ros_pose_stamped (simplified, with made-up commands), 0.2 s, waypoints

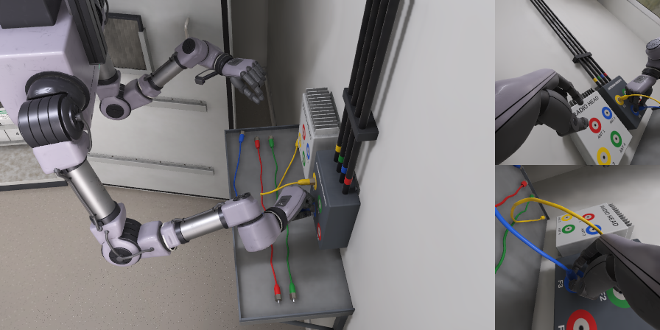R 587 -231 137, 71 13 -70, 21 90 39, 3, tips 14 33 124, 21 56 125, 5 45 63, -12 43 56, -28 40 51. L 487 61 275, 58 -60 -55, -35 43 -83, 13, tips 15 -27 125, 22 -66 125, 5 -44 74, -11 -40 66, -27 -37 60. Base. Camera 380 -912 1211, 4 62 -79, 100 -9 -1
right_pose: {position: {x: 0.5873, y: -0.2312, z: 0.1372}, orientation: {x: 0.175, y: 0.904, z: 0.144, w: 0.362}}
right_gripper: {position: 0.0027}
right_thumb: {thumb_x: 0.0139, thumb_y: 0.0326, thumb_z: 0.1240}
right_index: {index_x: 0.0212, index_y: 0.0560, index_z: 0.1246}
right_middle: {middle_x: 0.0050, middle_y: 0.0446, middle_z: 0.0630}
right_ring: {ring_x: -0.0118, ring_y: 0.0429, ring_z: 0.0559}
right_little: {little_x: -0.0277, little_y: 0.0400, little_z: 0.0508}
left_pose: {position: {x: 0.4874, y: 0.0607, z: 0.2746}, orientation: {x: -0.308, y: 0.826, z: -0.434, w: 0.187}}
left_gripper: {position: 0.0131}
left_thumb: {thumb_x: 0.0152, thumb_y: -0.0267, thumb_z: 0.1247}
left_index: {index_x: 0.0222, index_y: -0.0660, index_z: 0.1252}
left_middle: {middle_x: 0.0050, middle_y: -0.0438, middle_z: 0.0742}
left_ring: {ring_x: -0.0113, ring_y: -0.0401, ring_z: 0.0663}
left_little: {little_x: -0.0270, little_y: -0.0373, little_z: 0.0597}
base: {forward: 0.0000, left: 0.0000, turn_left: 0.000}

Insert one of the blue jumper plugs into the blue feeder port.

right_pose: {position: {x: 0.5852, y: -0.2315, z: 0.1373}, orientation: {x: 0.174, y: 0.902, z: 0.144, w: 0.368}}
right_gripper: {position: 0.0000}
right_thumb: {thumb_x: 0.0179, thumb_y: 0.0586, thumb_z: 0.1130}
right_index: {index_x: 0.0194, index_y: 0.0327, index_z: 0.1122}
right_ring: {ring_x: -0.0117, ring_y: 0.0430, ring_z: 0.0559}
right_little: {little_x: -0.0274, little_y: 0.0396, little_z: 0.0509}
left_pose: {position: {x: 0.4913, y: 0.0602, z: 0.2764}, orientation: {x: -0.308, y: 0.825, z: -0.435, w: 0.189}}
left_gripper: {position: 0.0130}
left_thumb: {thumb_x: 0.0153, thumb_y: -0.0268, thumb_z: 0.1248}
left_index: {index_x: 0.0219, index_y: -0.0662, index_z: 0.1252}
left_middle: {middle_x: 0.0050, middle_y: -0.0441, middle_z: 0.0740}
left_ring: {ring_x: -0.0113, ring_y: -0.0401, ring_z: 0.0664}
left_little: {little_x: -0.0270, little_y: -0.0373, little_z: 0.0589}
base: {forward: 0.0003, left: 0.0000, turn_left: 0.000}
